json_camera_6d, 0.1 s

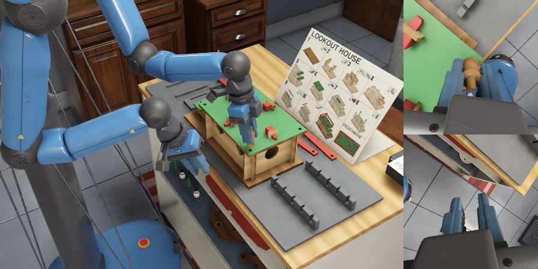R -4 88 1218, 46 62 63, 87 -20 -45, 20. L 136 4 1304, 22 80 56, -51 58 -64, 21. Base. Camera 1063, -5 -76 -65
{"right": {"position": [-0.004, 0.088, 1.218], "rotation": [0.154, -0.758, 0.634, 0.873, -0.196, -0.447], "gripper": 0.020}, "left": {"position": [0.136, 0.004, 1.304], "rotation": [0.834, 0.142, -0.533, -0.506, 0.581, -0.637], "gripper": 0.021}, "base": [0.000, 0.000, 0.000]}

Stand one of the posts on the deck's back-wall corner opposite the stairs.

{"right": {"position": [-0.005, 0.087, 1.218], "rotation": [0.154, -0.758, 0.634, 0.873, -0.197, -0.447], "gripper": 0.020}, "left": {"position": [0.136, 0.011, 1.310], "rotation": [0.833, 0.135, -0.536, -0.506, 0.579, -0.640], "gripper": 0.000}, "base": [0.000, 0.000, 0.000]}
